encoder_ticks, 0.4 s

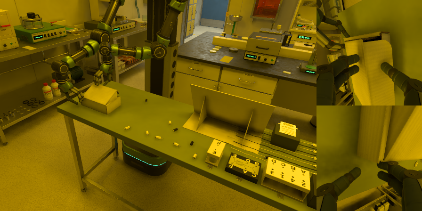R joints 6 30 46 -2 -76 -112, 603 -201 895, -18 59 -79, -23 75 62, 29, tips 0 -24 146, 12 22 146, -12 23 146. L joints -49 13 86 4 -105 36, 448 -147 970, 53 -13 -84, -81 20 -55, 40, tips 0 30 145, 12 -26 147, -12 -26 147. Torso joints 793. Base. Camera 1392 811 1608, -75 -41 -52, -50 87 4
2117,2394,2576,2027,1184,770,29,0,-24,146,12,22,146,-12,23,146,1489,2198,3027,2094,856,2461,40,0,30,145,12,-26,147,-12,-26,147,793,0,0,2048

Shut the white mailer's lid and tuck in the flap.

2117,2394,2576,2027,1184,770,30,0,-24,146,12,23,146,-12,23,146,1505,2217,3022,2091,842,2444,0,0,4,137,12,-8,141,-12,-7,141,793,0,0,2048
